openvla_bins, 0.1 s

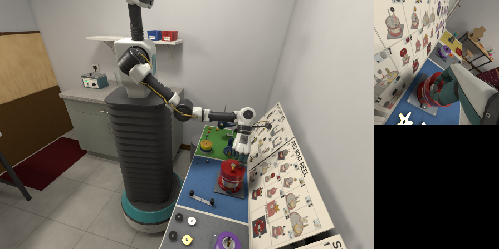R 260 180 838, -2 86 51, -27 49 -83, 8, tips 15 31 124, 16 63 126, 6 45 63, -10 42 56, -22 42 51. Base. Camera 712, 2 -86 -51

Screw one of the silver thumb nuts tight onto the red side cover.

128 128 128 129 95 109 34 128 127 128 128 129 128 128 128 128 128 128 128 128 128 128 128 128 128
